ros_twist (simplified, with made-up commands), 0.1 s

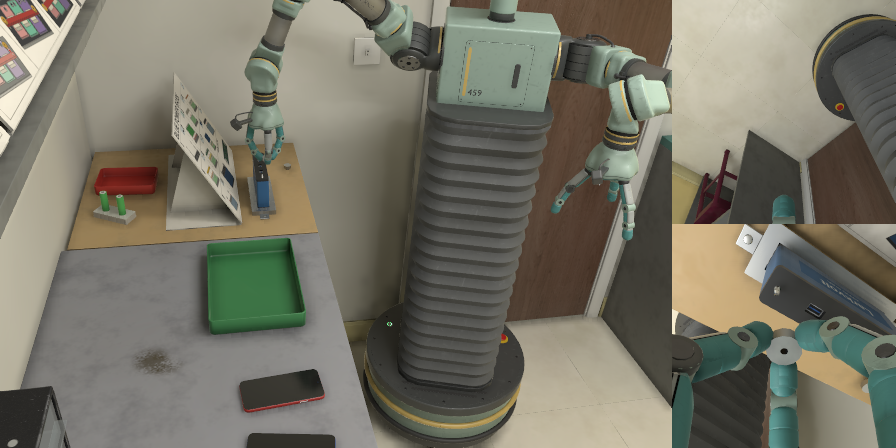R 241 -555 152, 0 1 -100, -93 -36 0, 17, tips 0 -16 146, 15 8 146, -14 8 147. L 534 198 258, 0 0 -100, 0 -100 0, 142, tips 0 82 147, 71 -41 147, -71 -41 147. Base. Camera 1709 -179 929, -83 -11 -54, -15 99 3

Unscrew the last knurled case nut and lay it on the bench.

right_twist: {linear: {x: -0.030, y: 0.017, z: -0.010}, angular: {x: -0.02, y: -0.04, z: -0.69}}
right_gripper: {position: 0.002}
right_thumb: {thumb_x: 0.000, thumb_y: 0.000, thumb_z: 0.000}
right_index: {index_x: 0.000, index_y: 0.000, index_z: 0.000}
right_middle: {middle_x: 0.000, middle_y: 0.000, middle_z: 0.000}
left_twist: {linear: {x: 0.000, y: 0.000, z: 0.000}, angular: {x: 0.00, y: 0.00, z: 0.00}}
left_gripper: {position: 0.142}
left_thumb: {thumb_x: 0.000, thumb_y: 0.000, thumb_z: 0.000}
left_index: {index_x: 0.000, index_y: 0.000, index_z: 0.000}
left_middle: {middle_x: 0.000, middle_y: 0.000, middle_z: 0.000}
cmd_vel: {linear: {x: 0.000, y: 0.000}, angular: {z: 0.00}}
